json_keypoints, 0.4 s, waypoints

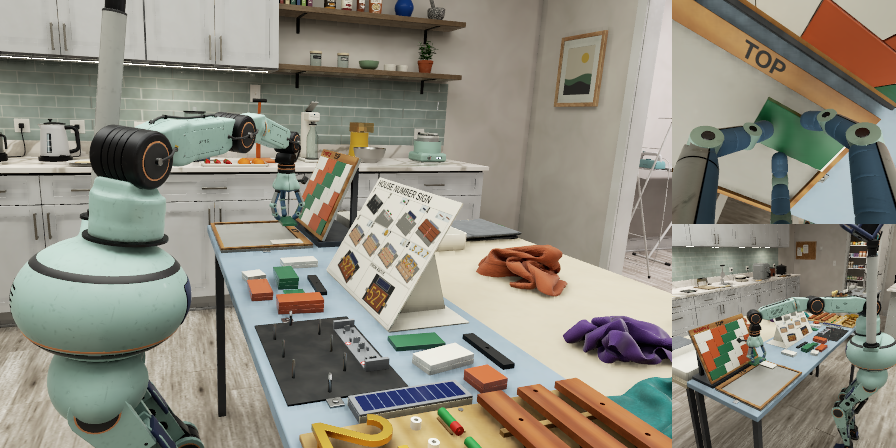R 482 521 887, 1 3 -100, -9 -100 -3, 38, tips 0 -20 143, 28 11 146, -28 11 146. Base. Camera -67 -1102 1232, 41 89 -21, 91 -41 3
{"arm": {"points": [481.1, 518.1, 1006.7, 484.6, 550.1, 887.5, 479.1, 492.6, 885.9], "thumb": [0.0, -20.3, 142.9], "index": [28.1, 10.8, 145.6], "middle": [-28.2, 10.6, 145.7]}, "base": [0.0, 0.0, 0.000]}

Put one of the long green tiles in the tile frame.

{"arm": {"points": [479.9, 500.3, 1007.0, 482.9, 524.8, 887.7, 478.9, 482.2, 886.5], "thumb": [0.0, -20.2, 142.8], "index": [13.6, 7.8, 140.7], "middle": [-13.9, 8.2, 141.3]}, "base": [1.5, 19.7, 0.000]}
